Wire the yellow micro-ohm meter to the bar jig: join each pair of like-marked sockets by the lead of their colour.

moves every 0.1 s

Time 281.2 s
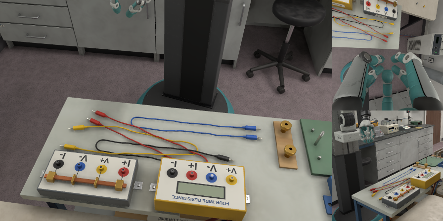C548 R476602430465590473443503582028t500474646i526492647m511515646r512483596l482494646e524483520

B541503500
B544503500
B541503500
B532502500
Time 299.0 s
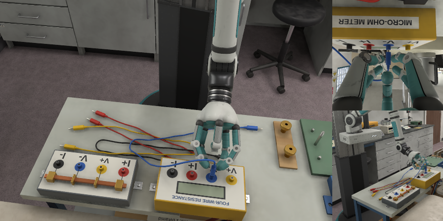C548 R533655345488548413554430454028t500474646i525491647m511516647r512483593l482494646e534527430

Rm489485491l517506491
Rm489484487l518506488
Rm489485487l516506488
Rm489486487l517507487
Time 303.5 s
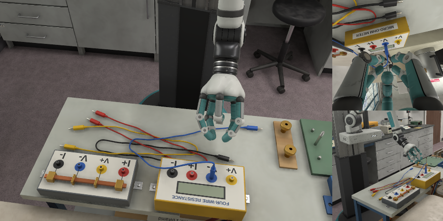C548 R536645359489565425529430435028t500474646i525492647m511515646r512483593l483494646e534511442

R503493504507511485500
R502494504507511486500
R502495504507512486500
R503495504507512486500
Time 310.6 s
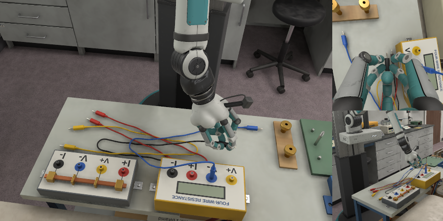C548 R540662366537590475412525459023t500474646i525492647m508507645r512483593l490494645e518518434

R472478499492490513500
R469481499493490514500
R467484500494490514500
R467484500493490514500
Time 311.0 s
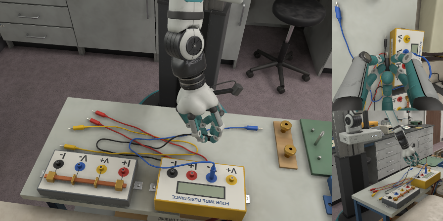C548 R527654366523593470416502445023t500474646i525492647m508507645r512483593l490494645e516511441

R467485500493491514500
R467485500494491514500
R466487500494490514500
R465490500494490515500
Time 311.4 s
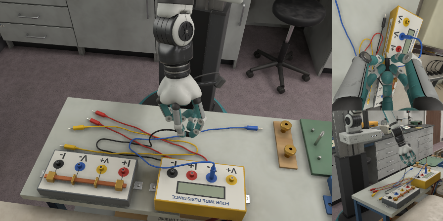C548 R512648365509593463427480434023t500474646i525492647m508507645r512483593l490494645e513506446

R467493500494491515500
R470495500494492515500
R474498501493493515500
R475499501491494516500
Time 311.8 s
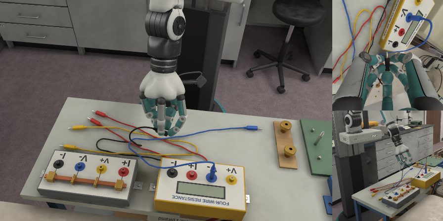C548 R499646364493589455442460429023t500474646i525492647m508507645r512483593l490494645e511505448

R469500502492493516500
R460501501495490515500
R455501500496489515500
R453500499495489515500
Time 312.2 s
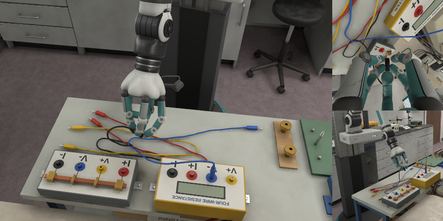C548 R483646363481581445464442427023t500474646i525492647m508507645r512483593l490494645e506506447

R453499499495489515500
R452499499495489515500
R451499499494489514500
R451499500494489514500
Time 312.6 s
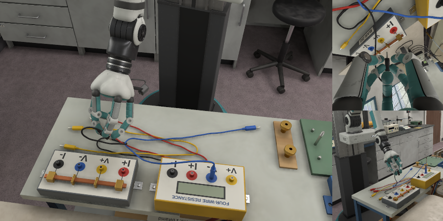C548 R463646362475572436490432428023t500474646i525492647m508507645r512483593l490494645e496510446

R450498499493489514500
R451498499492489514500
R452499499492489513500
R454500499491488513500
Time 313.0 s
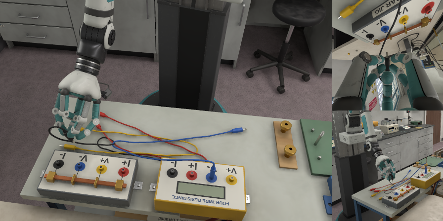C548 R442645361473559424516425436023t500474646i525492647m508507645r512483593l490494645e483516447

R459504499491488512500
R468511499492487511500
R485521499495487508500
R500527500497489505500
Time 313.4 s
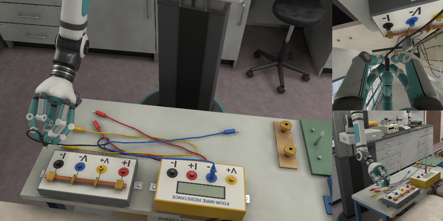C548 R429650359481547414539423449023t500474646i525492647m508507645r512483593l490494645e469528447

R508525500498491503500
R508518500499494502500
R505509500
R502502501500499500500
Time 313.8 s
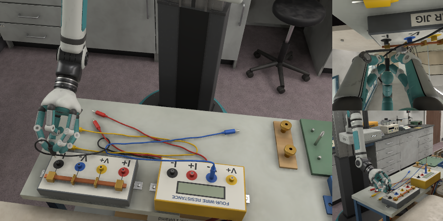C548 R431658359487545412546424454023t500474646i525492647m508507645r512483593l490494645e466536445

hold
R500499501
hold
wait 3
R501498501
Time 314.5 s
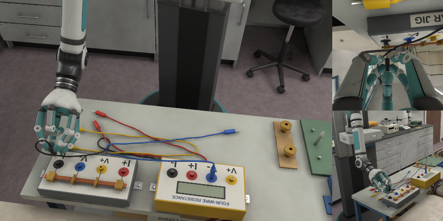C548 R431658359488545412546424454023t500474646i525492647m508507645r512483593l490494645e466536445

hold
hold
hold
R500501500
R500503500
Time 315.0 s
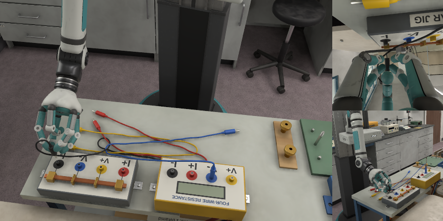C548 R432658359488545412546424454023t500474646i525492647m508507645r512483593l490494645e466536444

R500504500
R500504500
R500504500
R500505501
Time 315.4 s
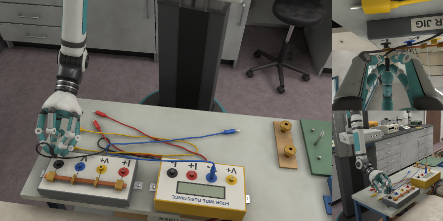C548 R431661358488545412546424454023t500474646i525492647m508507645r512483593l490494645e465538444

R500505501
R500504501
R501503500
R502504500
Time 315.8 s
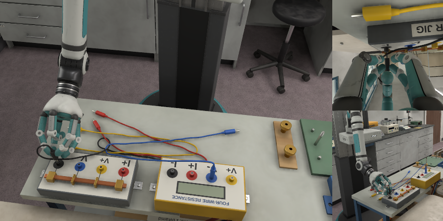C548 R431663358488545412546424454023t500474646i525492647m508507645r512483593l490494645e465540443

R501504500
R501505501
R501506502
R501506502
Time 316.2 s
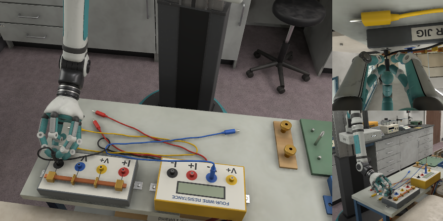C548 R432665358488545412546424455023t500474646i525492647m507509645r512483593l489496646e465542443

R501506502
R501506502
hold
hold
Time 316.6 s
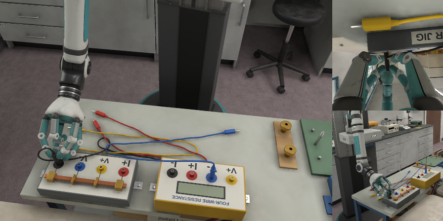C548 R432666359488545412546424455023t500474646i525492647m507509646r512483593l488497646e464543442

Rm495495495l505502496
Rm506508500l491497500
Rl491497500
Rm507507500l491496500
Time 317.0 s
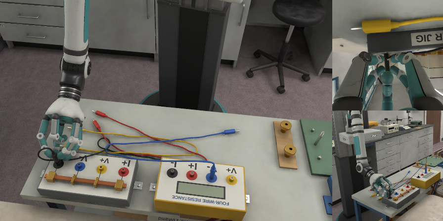C548 R432667359488545412546424454027t500474646i525492647m509514645r512483593l483495645e464543442

R500499501m505507501l493497501
Rm502502501l499499501
Rm500500501
Rm498498501l503501501
